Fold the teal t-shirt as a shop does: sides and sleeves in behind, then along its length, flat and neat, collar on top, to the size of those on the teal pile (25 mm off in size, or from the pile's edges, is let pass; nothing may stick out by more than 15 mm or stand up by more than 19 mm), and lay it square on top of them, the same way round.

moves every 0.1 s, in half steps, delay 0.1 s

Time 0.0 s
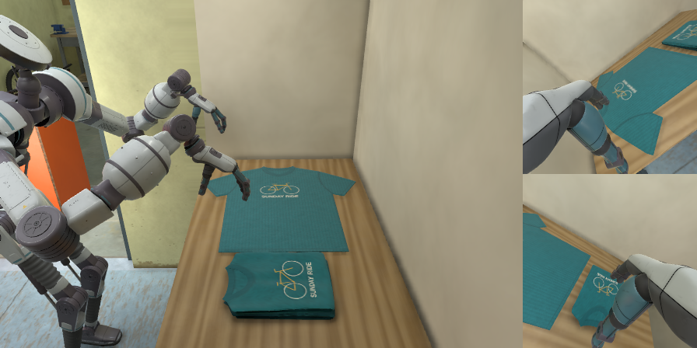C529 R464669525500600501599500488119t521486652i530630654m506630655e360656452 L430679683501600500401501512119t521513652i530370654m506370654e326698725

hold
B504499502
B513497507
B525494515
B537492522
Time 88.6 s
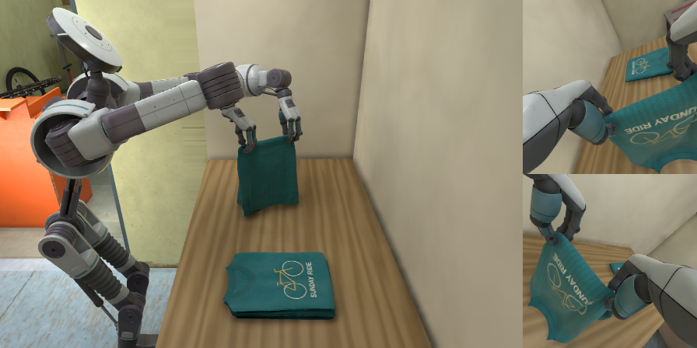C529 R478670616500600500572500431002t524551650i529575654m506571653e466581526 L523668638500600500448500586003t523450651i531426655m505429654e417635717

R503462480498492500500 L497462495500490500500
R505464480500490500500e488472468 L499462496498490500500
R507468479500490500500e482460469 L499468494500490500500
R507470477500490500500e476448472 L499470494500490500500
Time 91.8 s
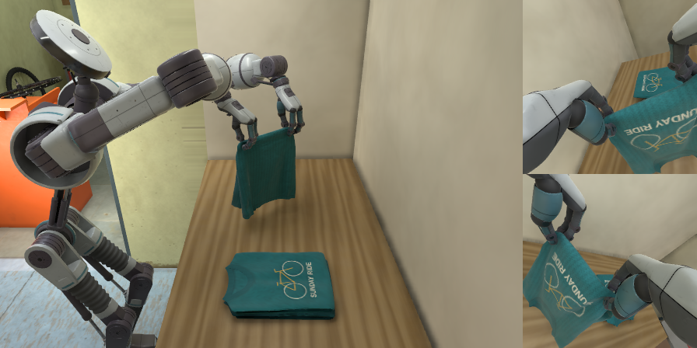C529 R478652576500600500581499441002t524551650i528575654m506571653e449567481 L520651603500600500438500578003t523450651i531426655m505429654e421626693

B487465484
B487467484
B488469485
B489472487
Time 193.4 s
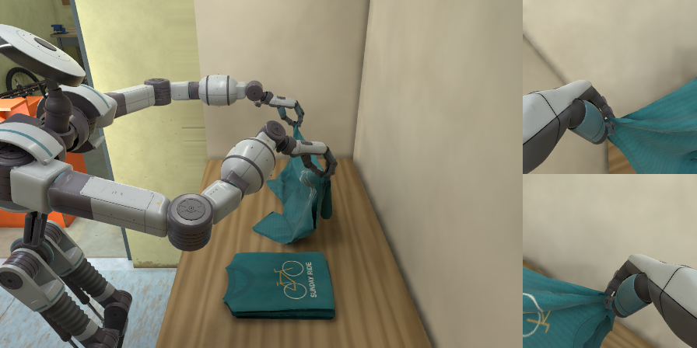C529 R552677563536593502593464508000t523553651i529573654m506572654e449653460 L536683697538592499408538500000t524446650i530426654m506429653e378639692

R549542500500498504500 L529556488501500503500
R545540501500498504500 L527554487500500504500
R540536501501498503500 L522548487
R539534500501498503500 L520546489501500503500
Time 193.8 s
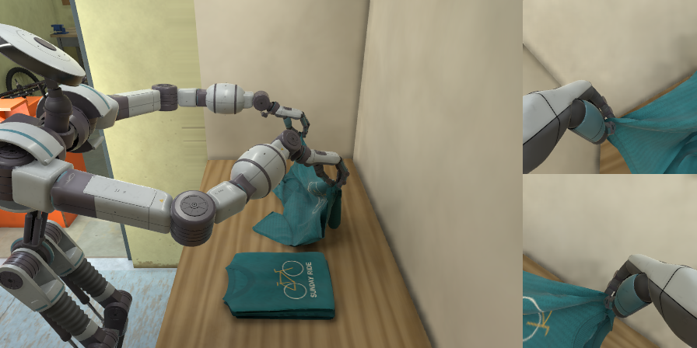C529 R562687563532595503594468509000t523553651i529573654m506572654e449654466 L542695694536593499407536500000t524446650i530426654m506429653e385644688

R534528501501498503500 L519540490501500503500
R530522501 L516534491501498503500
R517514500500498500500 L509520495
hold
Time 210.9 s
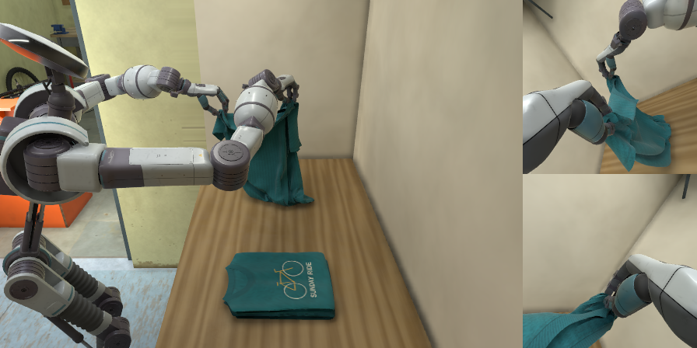C529 R521637660530585543549448570000t523553651i529573654m506572654e472636508 L448648654541591509412542479000t522447650i529426654m507428654e305635701

hold
hold
hold
hold
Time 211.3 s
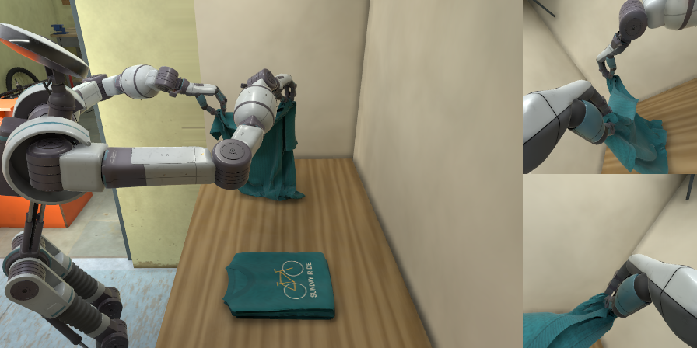C529 R522637660530585543548447570000t523553651i529573654m506572654e472636508 L448648653541591509412542479000t522447650i529426654m507428654e305635701

hold
hold
hold
hold
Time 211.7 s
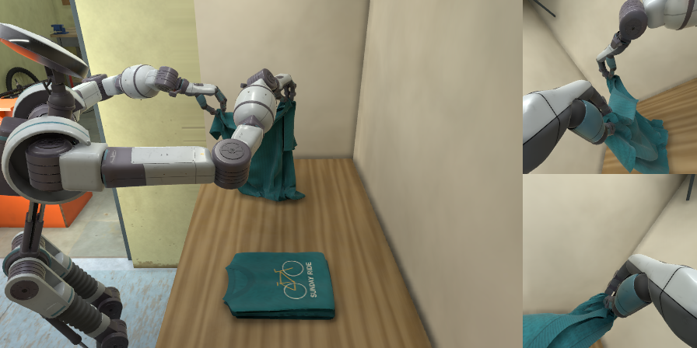C529 R521637660530585543548447570000t523553651i529573654m506572654e472636508 L448648654541591509412542479000t522447650i529426654m507428654e305635701

R504486502501500499500 L500486506
R507470507503502497500 L499470514500500497500
R507458513504502496500 L499458523502500496500
R505456514504502496500 L499456525502500496500
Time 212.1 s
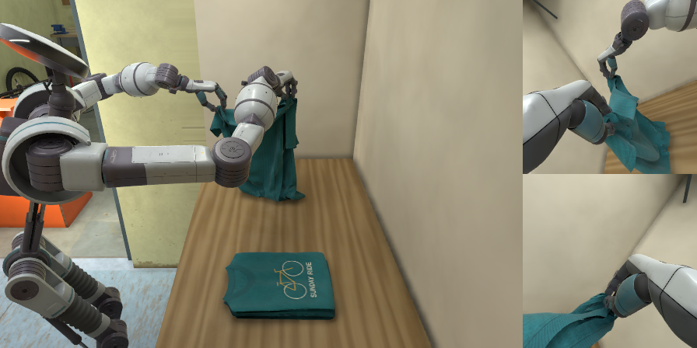C529 R523632661532584545548445568000t523553651i529573654m506572654e472634510 L448643656542590510412544479000t522447650i529426654m507428654e304633701

R508450517506502495500 L499452528500500494500
R512446519509502495500 L500446530502500493500
R512446522509502495500e496474523 L500444535502500493500
R510442526507504493500 L500440538502500493500
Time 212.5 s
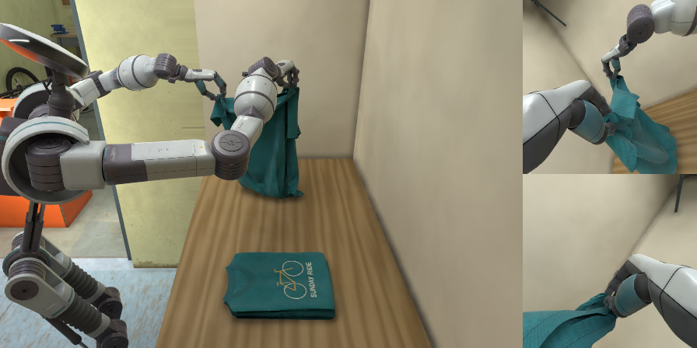C529 R525621666535580548547440565000t523553651i529573654m506572654e471630515 L448631663546588510414548480000t522447650i529426654m507428654e301630701

R510440529507504493500 L500438541502500493500
R507444531509504495500 L497440544502500493500
R506440536509502495500 L500440547502500493500
R506440536509502492500 L498440548502500493500e486482499
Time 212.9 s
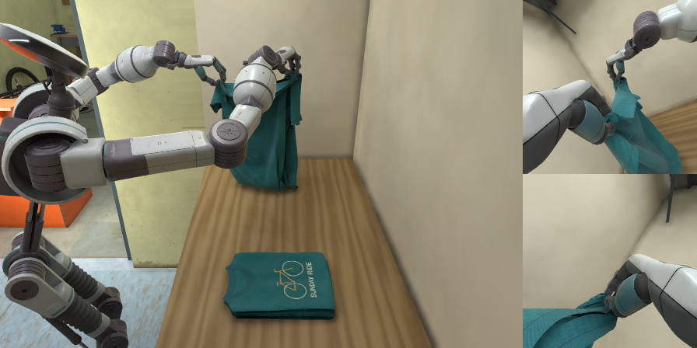C529 R527607673539576552546435560000t523553651i529573654m506572654e469624523 L448618672551585511417552481000t522447650i529426654m507428654e299628701

R504446537509504492500 L500442550502500493500
R503448541507504493500e481470545 L498444551502502493500
R503448544507502493500e480464546 L498448551502502493500
R504450543507502493500 L498448551502502493500
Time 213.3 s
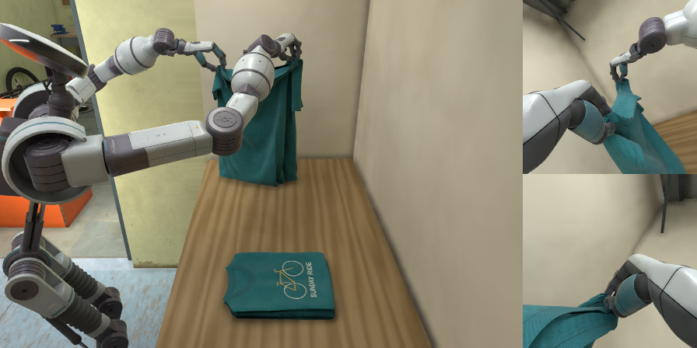C529 R528595682544571555544430556000t523553651i529573654m506572654e465617533 L448605683555583512419556482000t522447650i529426654m507428654e297624701

R504460543506502495500 L498454548502502493500
R504462543506502495500 L498458548502502493500
R504464540506502495500 L498462545502502493500
R504470537506502495500 L498466542502502496500
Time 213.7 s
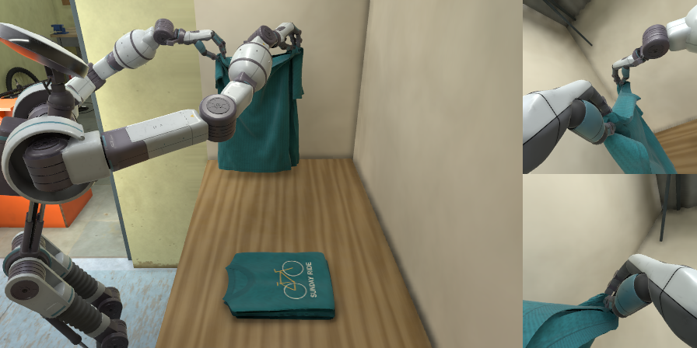C529 R529587691547567557542426552000t523553651i529573654m506572654e460612544 L448596694559580511421560485000t522447650i529426654m507428654e296623701

R502472534506502495500e476470536 L499470537502502496500
R502478528504502496500e479464525 L499476528502502496500
R502486514e487476512 L498486515
hold
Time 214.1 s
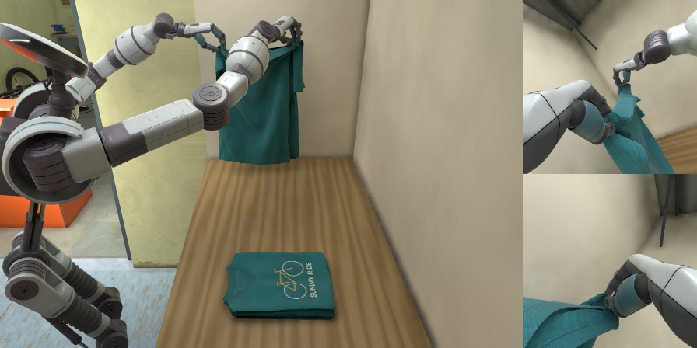C529 R529582697549565558541424550000t523553651i529573654m506572654e455605550 L448591700561579511422562486000t522447650i529426654m507428654e297623701

hold
hold
hold
hold
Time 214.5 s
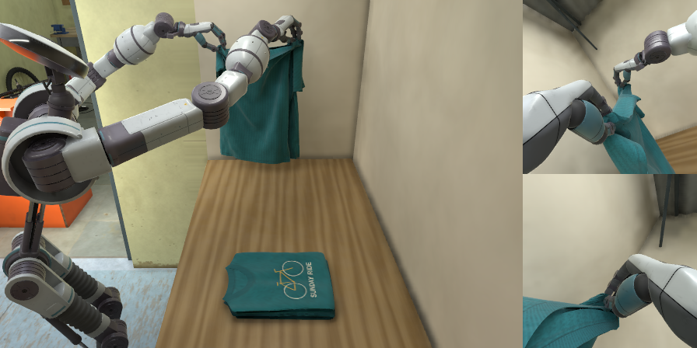C529 R530582697549564559541423550000t523553651i529573654m506572654e455605550 L448591700561579511423562486000t522447650i529426654m507428654e297623701

hold
hold
hold
hold
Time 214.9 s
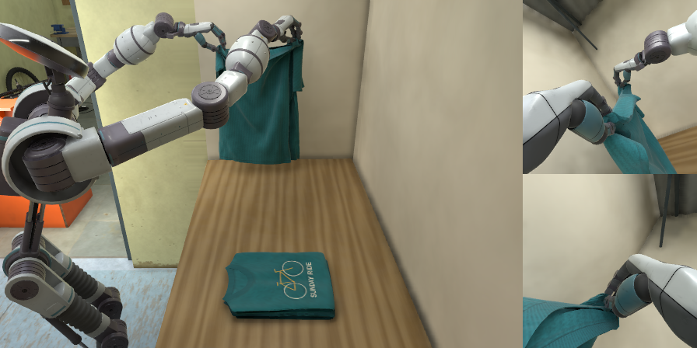C529 R530582697549564559541423550000t523553651i529573654m506572654e455605550 L448591700561579511423562486000t522447650i529426654m507428654e297623701

hold
L500500500
hold
hold
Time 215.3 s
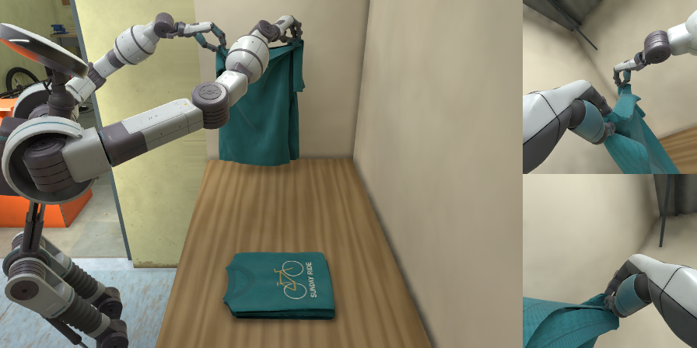C529 R530582697549564559541424550000t523553651i529573654m506572654e455605550 L448591700561579511423562486000t522447650i529426654m507428654e297623701

hold
hold
hold
hold
